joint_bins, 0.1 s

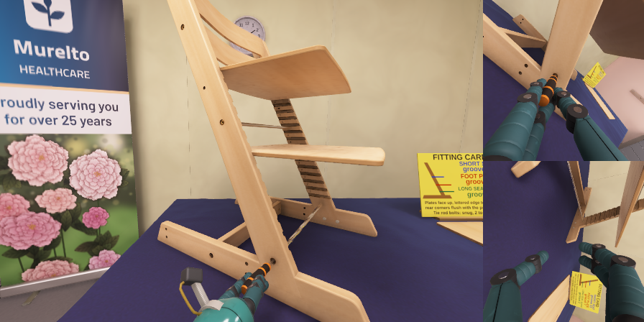R joints 1 91 -14 119 35 -17 51, 484 -388 222, 83 25 -49, 47 15 87, 46, tips 0 -32 145, 12 31 147, -12 32 146. L joints 11 7 -27 98 -10 -14 149, 517 4 113, 89 -46 -9, -29 -69 66, 0, tips 0 -9 149, 12 -36 158, -12 -11 155. Torso joints 484. Base. Head 5 7. Camera 199 9 363, 99 9 -13, 9 -100 0

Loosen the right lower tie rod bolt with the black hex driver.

128 128 128 128 128 128 128 94 128 128 128 128 128 128 128 128 128 128 128 128 128 128 128 128 0 128 128 128 128 128 128 128 128 128 128 128 128 128 128 128
